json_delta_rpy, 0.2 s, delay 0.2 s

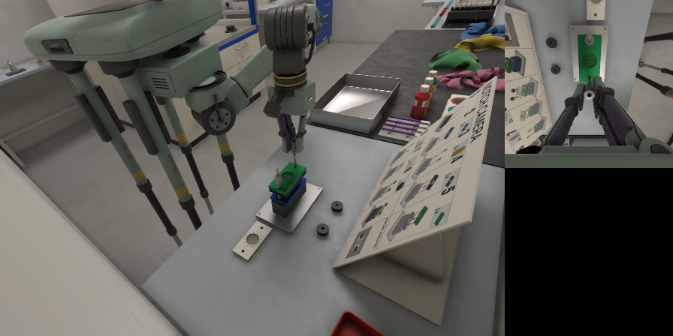R 522 -76 177, 0 0 -100, -99 14 0, 13. Base. Camera 722 -529 532, -46 62 -64, 86 48 -16

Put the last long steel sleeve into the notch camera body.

{"arm": {"position": {"x": -0.2, "y": -0.5, "z": -5.1}, "grip": 0.07}}
